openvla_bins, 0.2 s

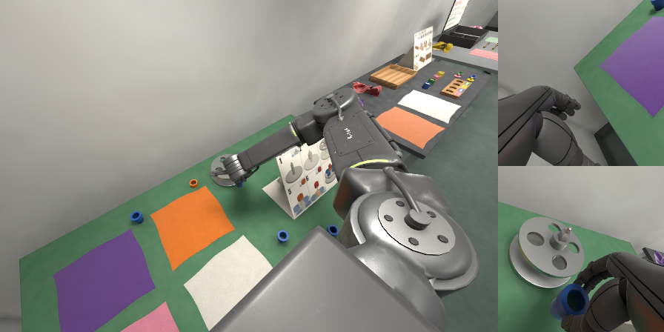R -39 49 759, 0 67 74, 9 -74 67, 32, tips 13 16 104, 21 61 105, 6 60 105, -9 36 47, -18 35 43. L -535 463 347, 0 67 74, 64 57 -51, 81, tips 13 10 103, 18 -89 104, 3 -90 105, -11 -90 102, -24 -88 86. Base. Head -40 48. Camera 1568, 0 -67 -74

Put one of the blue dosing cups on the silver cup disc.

120 117 135 128 144 143 53 128 128 128 128 128 128 128 128 128 128 128 128 128 128 128 128 128 128 128 128 128 255 128 128 128 128 128 128 128 128 128 128 128 128 128 128 128 128 128 128 128 128
